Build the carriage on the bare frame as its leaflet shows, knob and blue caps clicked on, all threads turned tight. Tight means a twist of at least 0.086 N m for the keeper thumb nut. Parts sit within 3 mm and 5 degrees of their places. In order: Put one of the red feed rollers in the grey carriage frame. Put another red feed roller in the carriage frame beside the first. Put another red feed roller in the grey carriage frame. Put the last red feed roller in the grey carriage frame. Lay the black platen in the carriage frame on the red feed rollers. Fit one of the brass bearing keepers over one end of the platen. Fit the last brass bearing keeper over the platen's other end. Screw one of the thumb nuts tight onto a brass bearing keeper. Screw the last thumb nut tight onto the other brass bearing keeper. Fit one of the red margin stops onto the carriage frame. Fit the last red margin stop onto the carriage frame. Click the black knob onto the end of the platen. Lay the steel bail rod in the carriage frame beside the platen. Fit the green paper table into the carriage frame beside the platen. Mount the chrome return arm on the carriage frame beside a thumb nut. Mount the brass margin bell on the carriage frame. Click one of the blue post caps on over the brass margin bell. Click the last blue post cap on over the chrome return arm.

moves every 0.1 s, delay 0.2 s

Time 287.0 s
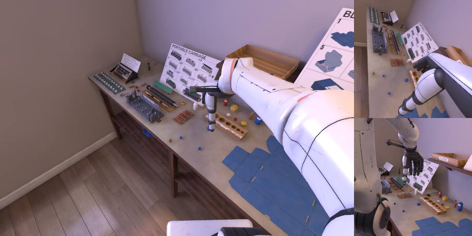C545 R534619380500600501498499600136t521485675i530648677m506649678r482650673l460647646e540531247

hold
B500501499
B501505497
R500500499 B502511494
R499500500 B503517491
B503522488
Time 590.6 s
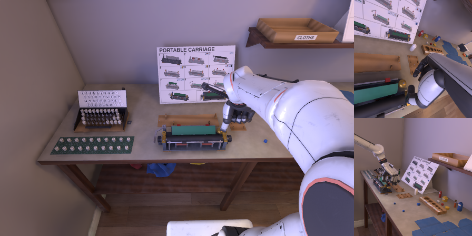C545 R558633374491599490560514579017t524540654i524593656m509562605r486557594l470556584e539530255

R549500490503512496500t500499500i500499500m500501500r501500500l501500500
R549500490502511496500t500502499i500497499m500500499r500500499l500500499
R549500491502511495500t500500501i500500501m500500502r500500502l500500502
R547503491502512495500t500502500i500498500m500500501r499500500l500500501
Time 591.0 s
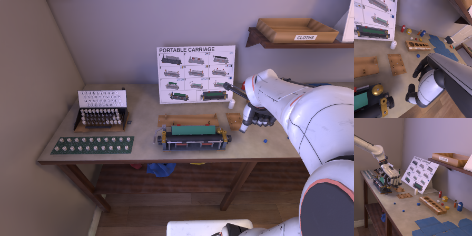C545 R579632371493600496573508568012t525543654i525590656m509562603r486557592l470556583e538530254

R542508492502511496500t500500501i500500501m500500502r500500501
R532518494501508496500
R520527496501504497500
R509531497500502498500
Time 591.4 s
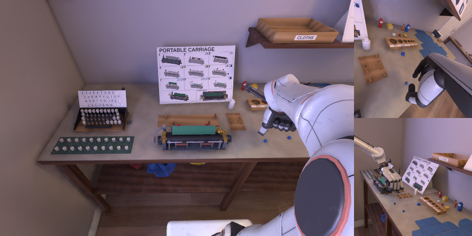C545 R600634368497600500583503555011t524543654i525590656m509562605r486557593l470556584e539530258

R503528499500501498500
R499517500
R499506499
hold
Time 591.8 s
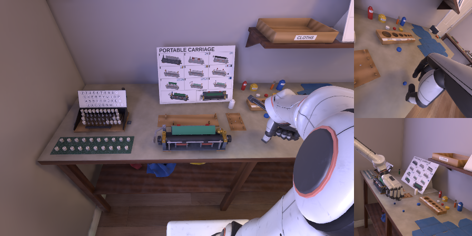C545 R605646367499600500586501551012t524543655i525590657m509561605r486557594l470556584e542530264

hold
R497510504
R495520507
R497520505
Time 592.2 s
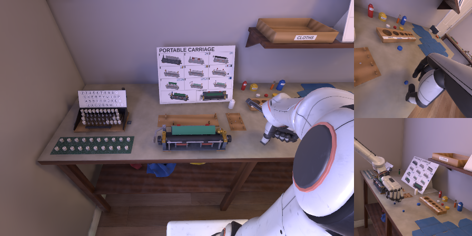C545 R605647367500600501586500552012t524543655i525590657m509561605r486557594l470556585e542530265

R499513501
R499506500
hold
hold
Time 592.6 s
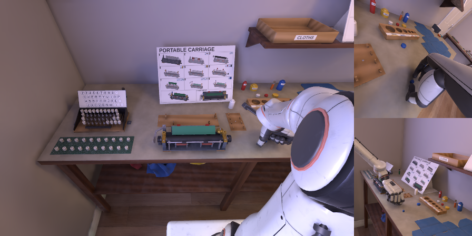C545 R604655369500600500586500552012t524543655i525590656m509561605r486557594l470556585e544531270

Rt500503500i500498501
Rt500505500i500496501
hold
Rt500503500i500495500
